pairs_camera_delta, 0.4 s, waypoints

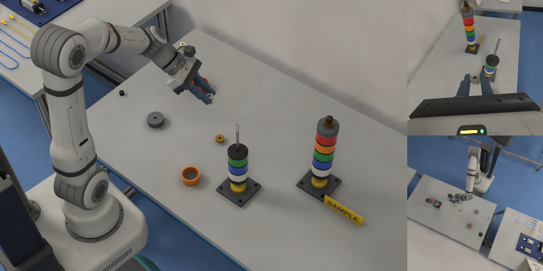R 14 -111 1601, 70 63 34, -36 72 -60, 23. Base. Camera 2194, -6 -65 -75

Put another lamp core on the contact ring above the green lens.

position x=+70 y=+56 z=-97 rotation rx=+0.4 ry=+6.8 rz=+7.5 grip=-12 | base forward=+0 left=+0 turn_left=+0.0
